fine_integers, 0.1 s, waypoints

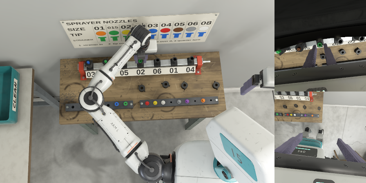R 300 -100 494, 0 0 -100, 0 -100 0, 128. L 521 305 126, -1 0 -100, 11 -99 0, 26. Base. Camera 46 279 1399, 25 2 -97, 6 -100 -1
30023,-9997,49412,-31405,-3,11,12800,52068,30484,12628,-31356,-1668,83,2630,0,0,0

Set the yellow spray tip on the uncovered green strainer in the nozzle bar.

29990,-10017,49421,-31406,-3,7,12800,50490,29542,13003,-31365,-1471,122,2630,-2,0,-5
